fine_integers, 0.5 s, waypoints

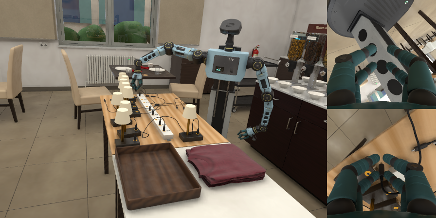R 191 -736 875, 5 0 -100, -7 100 0, 4, tips 18 -10 131, 19 10 131, -19 12 132, -19 -11 132. L -26 223 508, -10 -77 -63, 66 -53 53, 17, tips 19 17 131, 19 -17 131, -19 -16 131, -19 17 131. Base. Camera 2051 122 1465, -89 -28 -36, -33 94 7
19144,-73610,87524,-1078,30884,-37,397,1834,-1017,13113,1857,999,13108,-1857,1152,13152,-1857,-1139,13154,-2639,22284,50787,21744,7722,-4940,1722,1856,1682,13122,1857,-1661,13112,-1857,-1645,13104,-1857,1672,13108,0,0,0

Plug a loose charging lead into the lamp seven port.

22407,-75841,89133,3635,28225,-583,401,1834,-1017,13110,1857,982,13127,-1857,-1094,12005,-1857,964,12055,-2663,22310,50780,21740,7716,-4934,1763,1856,1638,13068,1857,-1719,13058,-1857,-1676,13113,-1857,1653,13109,12,18,-1
